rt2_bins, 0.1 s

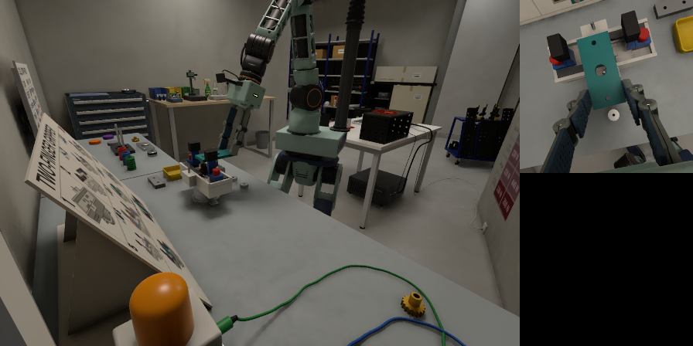R 495 -76 150, 35 -16 -92, -41 -91 1, 49. Base. Camera 1062 319 349, -82 -42 -38, -46 89 1

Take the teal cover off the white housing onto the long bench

0 118 141 128 128 128 128 182 128 128 128
